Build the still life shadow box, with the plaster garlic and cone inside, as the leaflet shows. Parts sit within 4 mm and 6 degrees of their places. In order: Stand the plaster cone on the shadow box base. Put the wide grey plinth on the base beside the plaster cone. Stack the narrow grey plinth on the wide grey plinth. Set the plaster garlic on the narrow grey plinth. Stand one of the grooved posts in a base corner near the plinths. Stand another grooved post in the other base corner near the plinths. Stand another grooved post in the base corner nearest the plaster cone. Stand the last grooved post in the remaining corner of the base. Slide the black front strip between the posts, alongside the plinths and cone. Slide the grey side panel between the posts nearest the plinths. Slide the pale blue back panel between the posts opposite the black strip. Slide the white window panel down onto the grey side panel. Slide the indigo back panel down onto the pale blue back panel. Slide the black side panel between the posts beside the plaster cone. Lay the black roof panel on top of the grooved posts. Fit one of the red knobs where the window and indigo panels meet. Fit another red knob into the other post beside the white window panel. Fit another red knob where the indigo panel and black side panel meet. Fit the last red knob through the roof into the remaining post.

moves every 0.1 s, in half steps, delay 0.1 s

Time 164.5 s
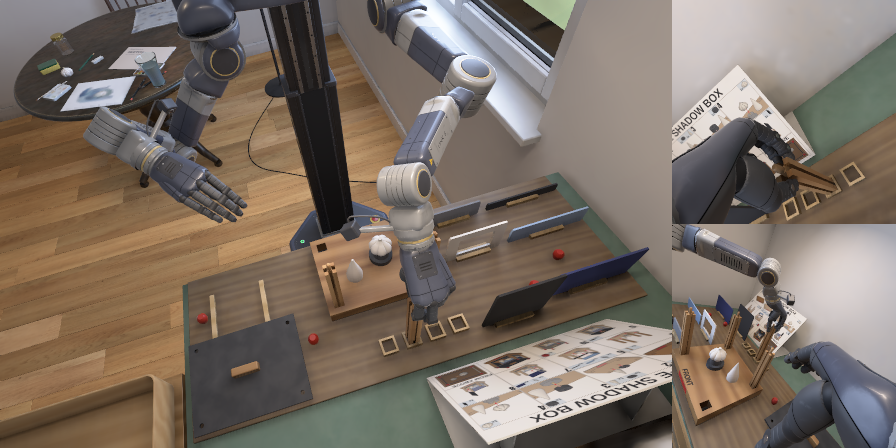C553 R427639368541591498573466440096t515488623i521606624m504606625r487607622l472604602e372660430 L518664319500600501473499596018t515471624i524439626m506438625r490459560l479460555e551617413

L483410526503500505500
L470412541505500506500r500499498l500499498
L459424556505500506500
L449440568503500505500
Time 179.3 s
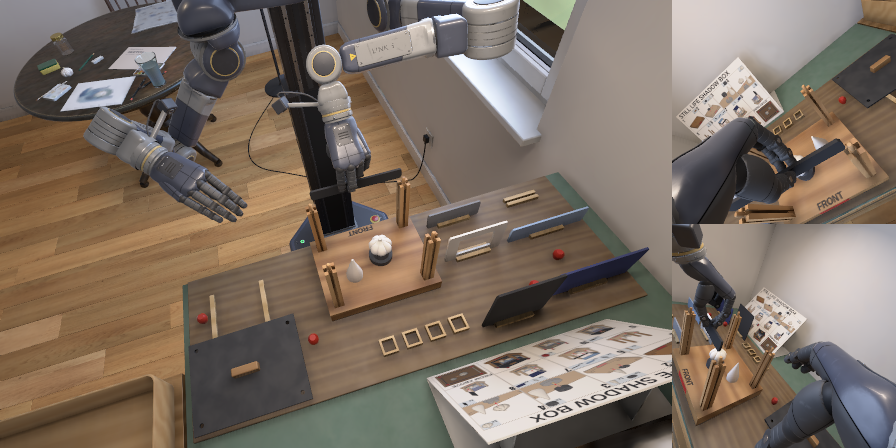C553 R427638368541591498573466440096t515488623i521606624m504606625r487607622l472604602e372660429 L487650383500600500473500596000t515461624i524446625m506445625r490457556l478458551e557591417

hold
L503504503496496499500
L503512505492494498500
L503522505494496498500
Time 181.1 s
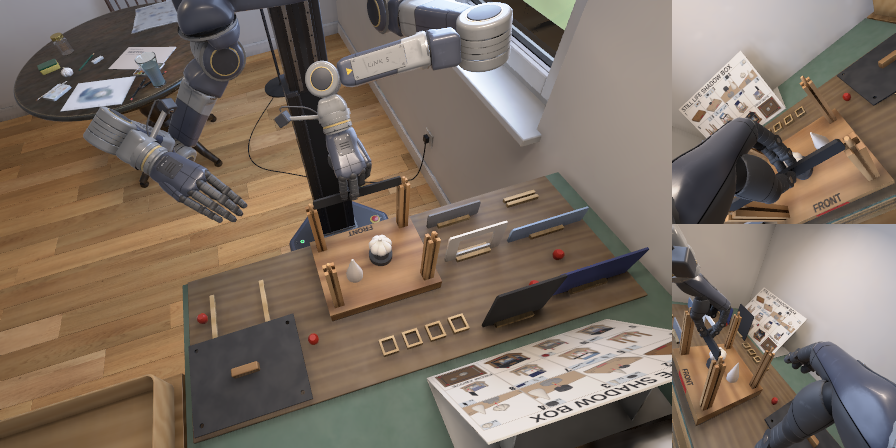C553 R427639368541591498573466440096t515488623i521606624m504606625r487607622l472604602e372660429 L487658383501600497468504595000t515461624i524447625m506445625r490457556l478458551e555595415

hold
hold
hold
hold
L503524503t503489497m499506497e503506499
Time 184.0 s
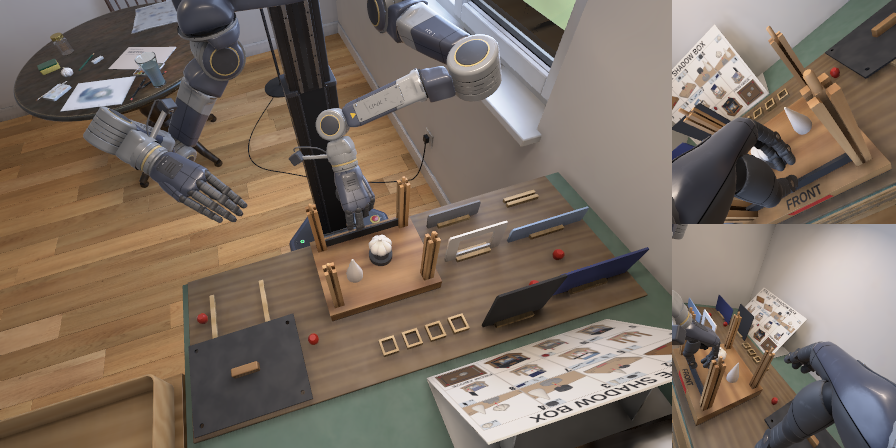C553 R427639368541591498573466440096t515488623i521606624m504606625r487607622l472604602e372660430 L488682384500600497469502595014t515468624i524439625m506439625r490458558l478459552e553609413

L529394507r500500504e542436526
L544400512502502501500m501499500l500500503e548440540
L558408516r500500502l500500502e560444555
L574422519i499500500r500500502l500500502
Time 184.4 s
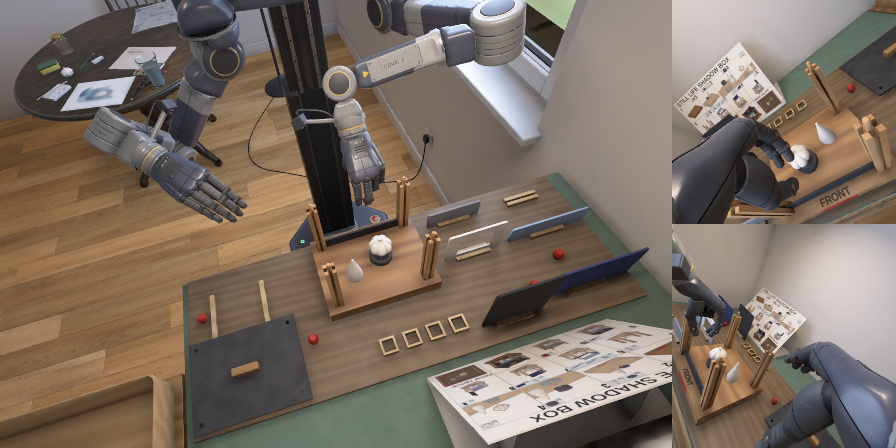C553 R427639368541591498573466440096t515488623i521606624m504606625r487607622l472604602e372660430 L495659385500600498470502595019t515470624i524436625m506436625r490459563l478460557e562595419

L587438523501502498500r500500502
L598460527r500500502
L605478527e587526609
L607496526r500501501
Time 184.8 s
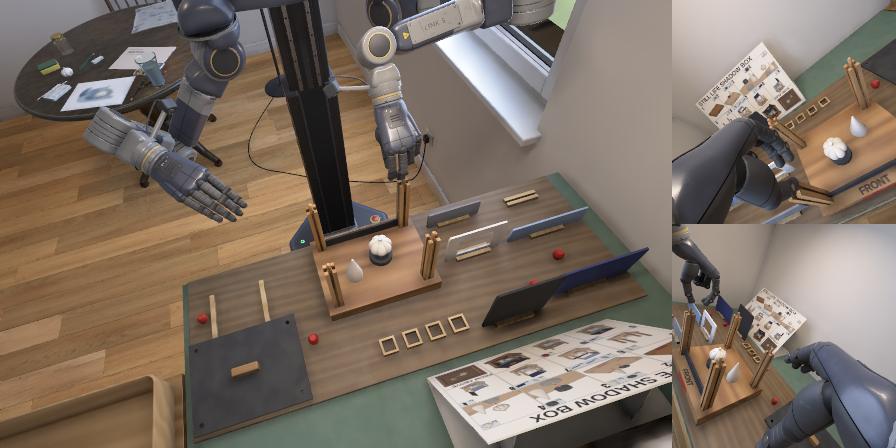C553 R427638368541591498573466440096t515488623i521606624m504606625r487607622l472604602e372660429 L515647390501600498471502596019t515470624i523436625m507436625r490459565l478460559e579588438

L607512526500502500500
L601530526
L593548525e530538617
L581568522500500500500e517540600
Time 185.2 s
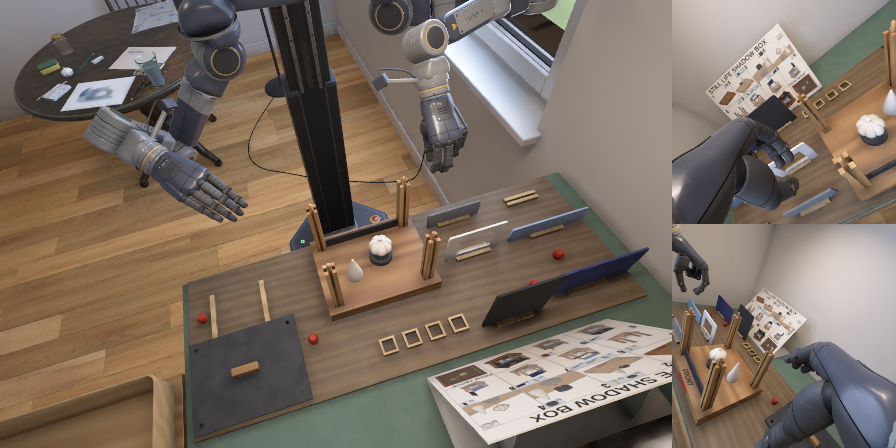C553 R427638368541591498573466440096t515488623i521606624m504606625r487607622l472604602e372660429 L538652395500600498472502596019t515470624i523436625m507436625r490460566l478460559e594597465

L568582517e509550578
L550594514e500558554
L535602509500502500500e497558535
L523602507
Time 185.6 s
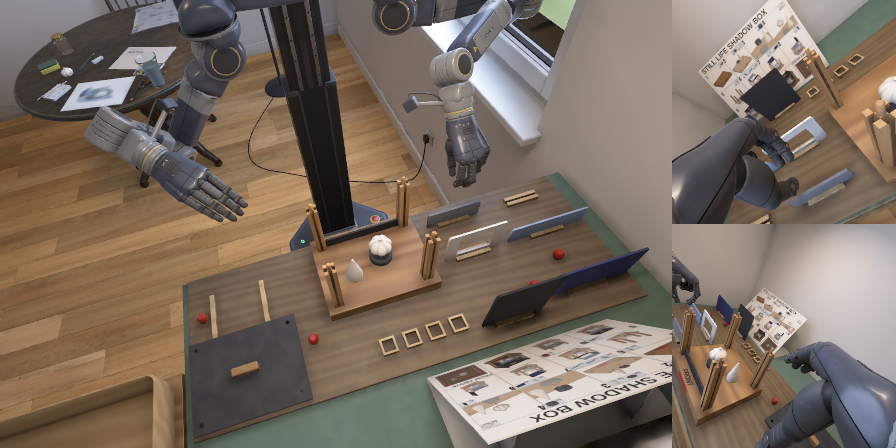C553 R427639368541591498573466440096t515488623i521606624m504606625r487607622l472604602e372660429 L551671398500600499472501596019t515470624i523436625m507436625r490460566l478460559e596608483

L513598506
L505582504
L501558503e494534500
L501530504501500498500e497514497
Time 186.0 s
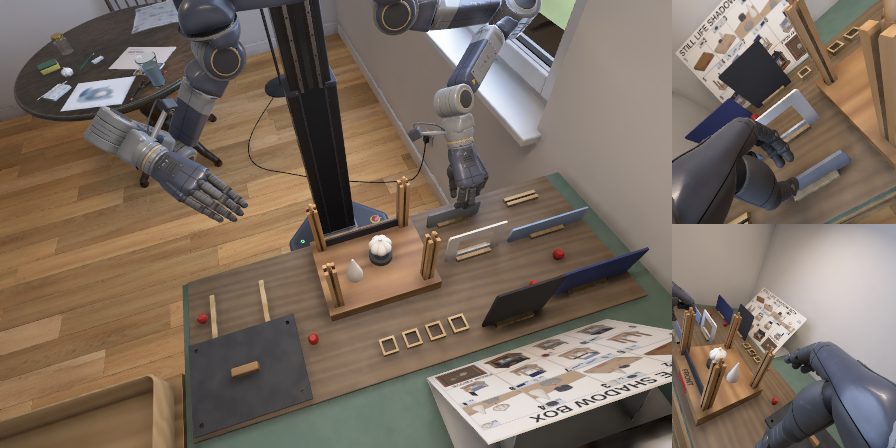C553 R427638368541591498573466440096t515488623i521606624m504606625r487607622l472604602e372660429 L554691399500600499473501596019t515470624i523436625m507436625r490460566l478460559e594622487

hold
hold
hold
L500516500
L500534500
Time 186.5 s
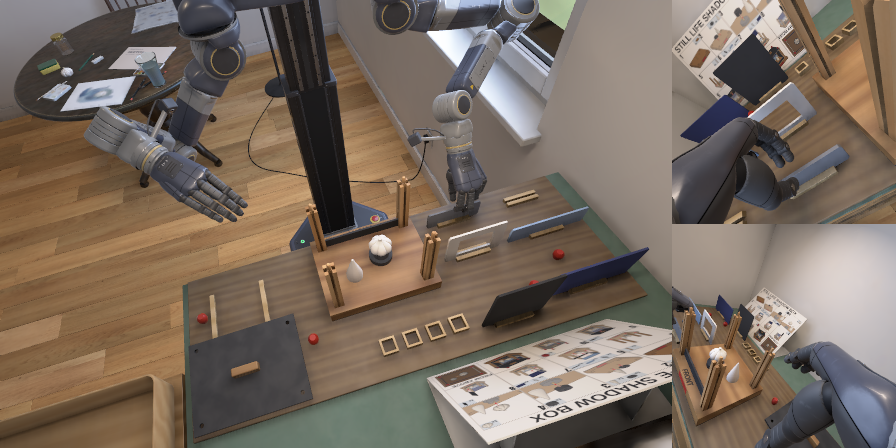C553 R427638368541591498573466440096t515488623i521606624m504606625r487607622l472604602e372660430 L554693399501600499473501596019t515470624i523436625m507436625r490460566l478460559e593624487

L500538500
L500530500
L499516502
hold
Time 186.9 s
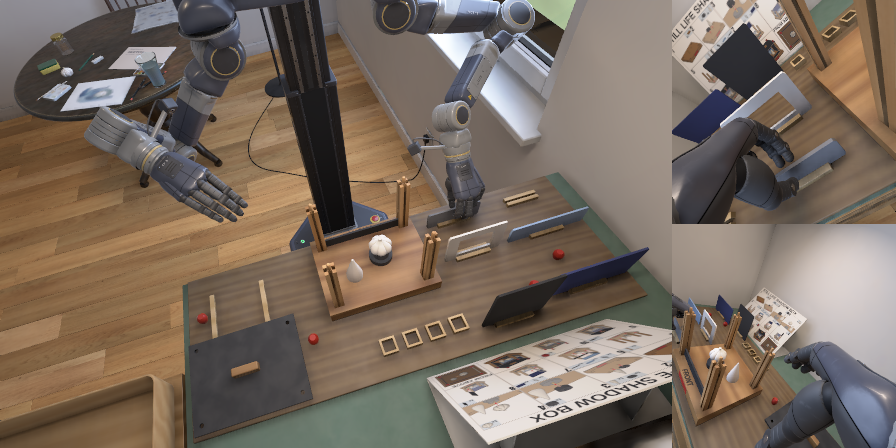C553 R427638368541591498573466440096t515488623i521606624m504606625r487607622l472604602e372660429 L554700399501600499473501596019t515470624i523436625m507436625r490460566l478460559e592629487

hold
Lt500496500i500503500m500503500
Lt500495500i500504500m500504500
Lt500495500i500504500m500504500
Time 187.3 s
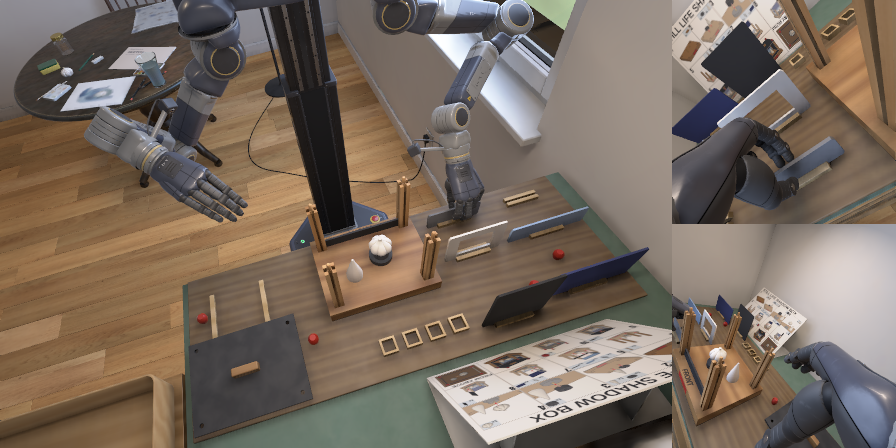C553 R427638368541591498573466440096t515488623i521606624m504606625r487607622l472604602e372660429 L554701399501600499473501596016t515468624i523438625m507437625r490460566l478460559e592629487

Lt500495500i500504500m500504500
Lt500495500i500504500m500504500
Li500504500m500504500
Lt500495500i500505500m500505500
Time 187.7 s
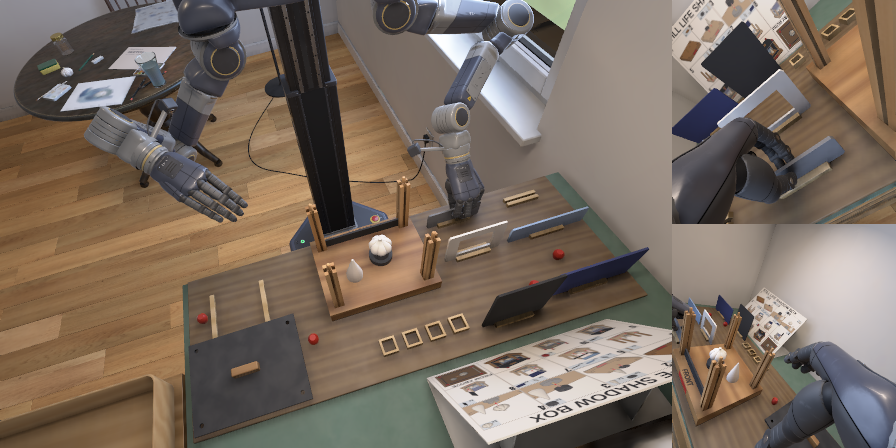C553 R427638368541591498573466440096t515488623i521606624m504606625r487607622l472604602e372660429 L554701399501600499473501596005t515462625i523443625m507442625r490460566l478460559e592629487

Li500505500m500505500
Lt500499500i500501500m499500500
Lt500493498i499502499m499501499
Lt501488495i499503498m499503498r500500497l501500498
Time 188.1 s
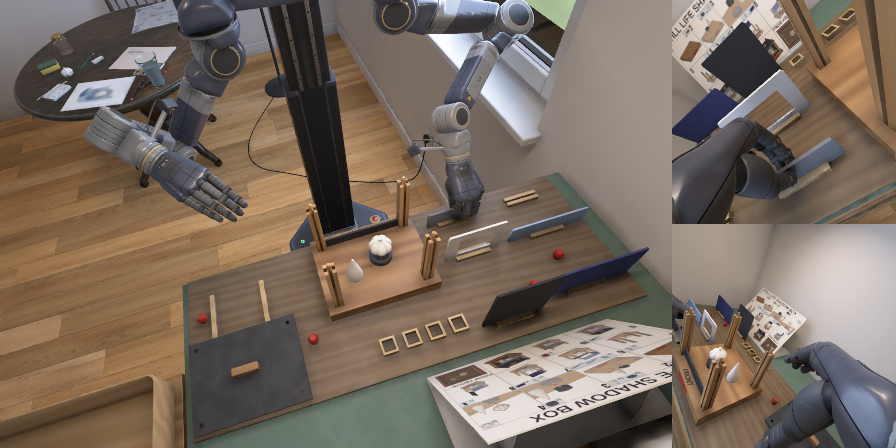C553 R427638368541591498573466440096t515488623i521606624m504606625r487607622l472604602e372660429 L554701399501600499473501596003t515462625i524445626m506444626r490460566l478460559e592629487

Lt501485494i499506497m500506497
Lt501487495r500500497l501500497
Li499508498m500507497r500500497e489526513
Ll500500498e476552528
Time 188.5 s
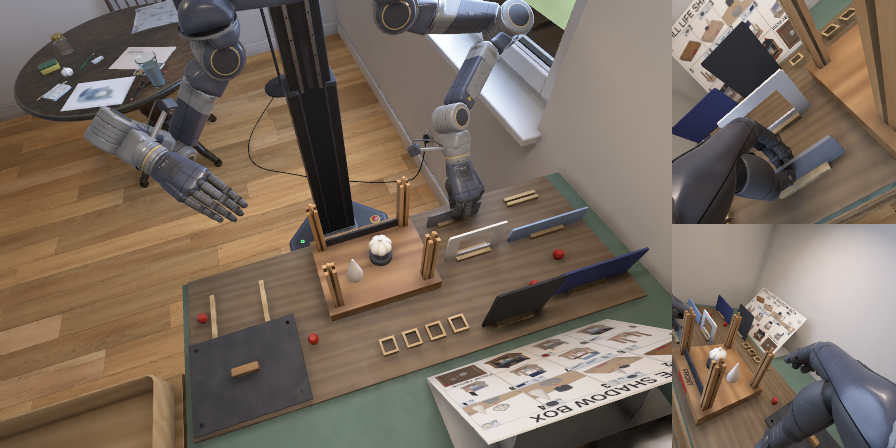C553 R427638368541591498573466440096t515488623i521606624m504606625r487607622l472604602e372660429 L554701399501600499473501596000t515460624i524444625m506444625r490460563l479460557e592629487

Lr500500497l500500498e468562534
Le463564530
Lt501487495i498507497r500499497l500499498e460564527
Le455562523
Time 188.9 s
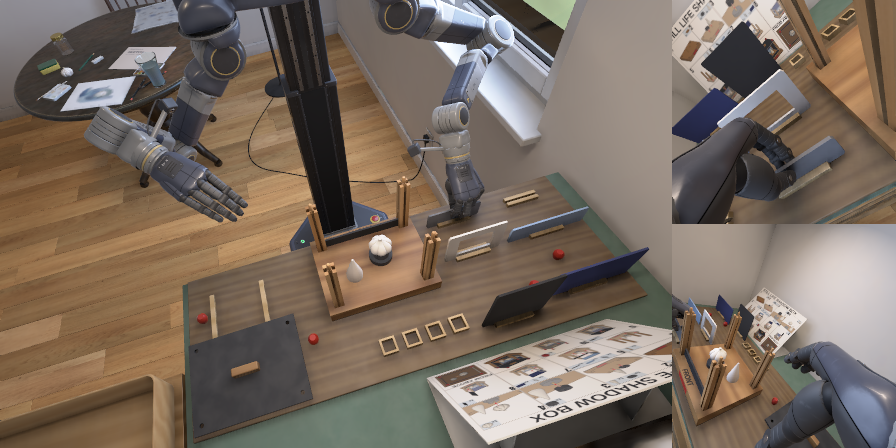C553 R427638368541591498573466440096t515488623i521606624m504606625r487607622l472604602e372660430 L554701399500600499473501596000t515460624i524445626m507445625r490460560l479460554e585642494

Lr500499497l500499498e451560522
Le453552517
L499496502
L499486502r500499499l500499499
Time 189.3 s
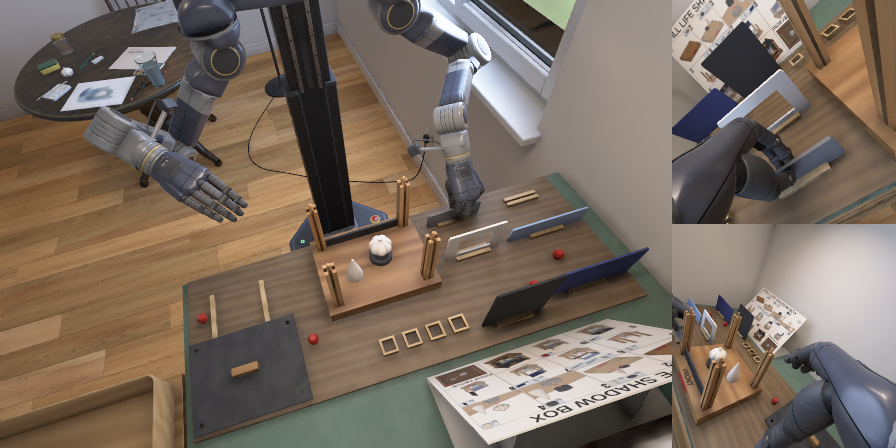C553 R427638368541591498573466440096t515488623i521606624m504606625r487607622l472604602e372660429 L554701399500600499473501596000t515460624i524445625m507445625r490459557l478459552e575655499

L497468501499504502500
L497450501499510502500
L499440502500520500500r500498499
L499438502500528500500
